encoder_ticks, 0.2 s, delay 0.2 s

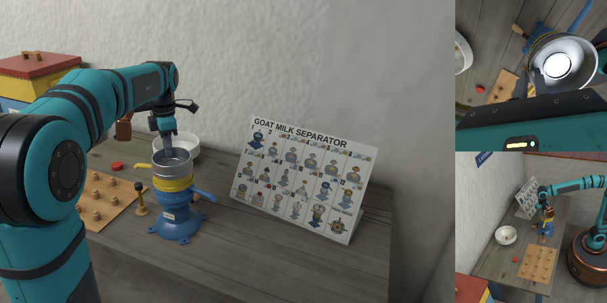R joints -18 -3 104 0 78 -116, 600 178 236, 0 0 -100, -72 -69 0, 14. Camera -103 -332 724, 79 35 -50, 41 -91 0
1840,2019,3233,2047,2938,731,14

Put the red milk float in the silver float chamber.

1839,2018,3210,2047,2963,733,14
